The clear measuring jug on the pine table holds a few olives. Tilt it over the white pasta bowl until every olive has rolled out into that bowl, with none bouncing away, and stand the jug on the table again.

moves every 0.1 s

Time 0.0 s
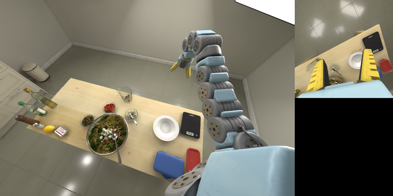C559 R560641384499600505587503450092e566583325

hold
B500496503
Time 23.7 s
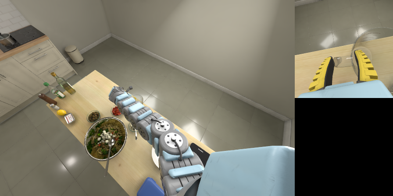C559 R465721383532587536582493443068e474637319

hold
R499499499500500500524
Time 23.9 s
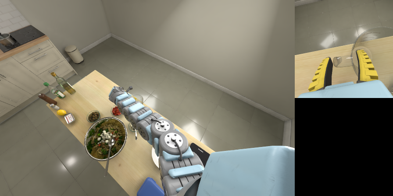C559 R465721383532587536582493443068e474637319

R497492497
R494484493
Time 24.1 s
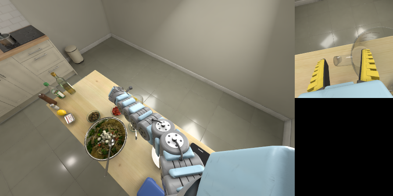C559 R464719382532587536582493444092e474637318

R490473488e500493486
R488465483e497491481
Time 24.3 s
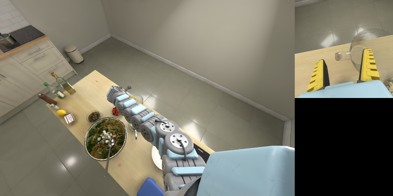C559 R462714380532587537582493444092e475635315

R493466479
R501471476
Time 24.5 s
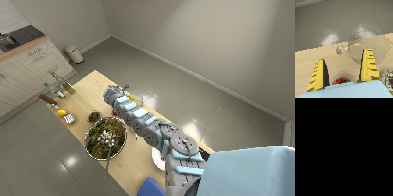C559 R460705375532587537582494444092e475633309

R502475477e501491475
R501480484e491500475
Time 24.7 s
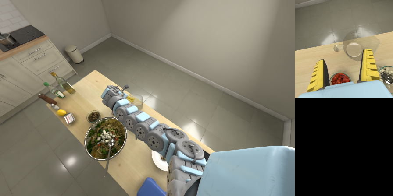C559 R460700370532587537582494444092e476630303

R503489488e486508473
R506494487e484510474
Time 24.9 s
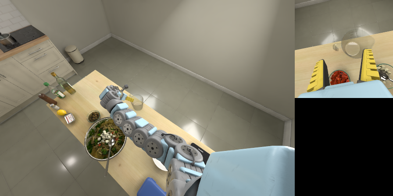C559 R461697368531588536582494444092e473632298

R506493488e485507477
R504493489e487504481
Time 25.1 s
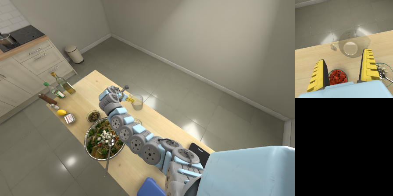C559 R462695365532588536582494444092e470633292

R504493489e488503481
R504492488e487503481
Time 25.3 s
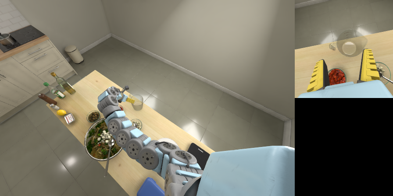C559 R463693363532588536582494444092e467634288

R504489487e487501481
R503492490e490502486
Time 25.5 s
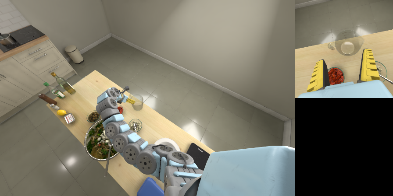C559 R464691360532588536582494443092e465634283

R501498495
hold
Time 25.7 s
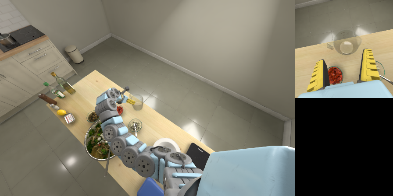C559 R464690359532588536582494443092e464634282

hold
hold
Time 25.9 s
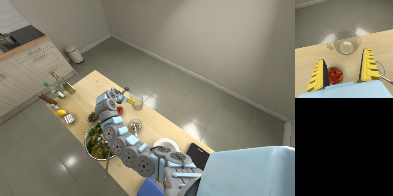C559 R464690359532587536582493443092e464635282

hold
hold
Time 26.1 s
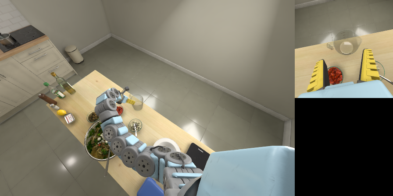C559 R464690359532587536582493443092e464635282

hold
hold
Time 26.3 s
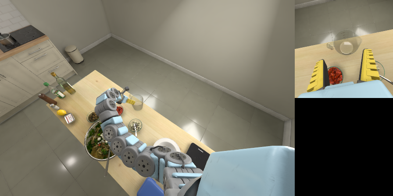C559 R464690359532587536582493443092e464635282

hold
hold
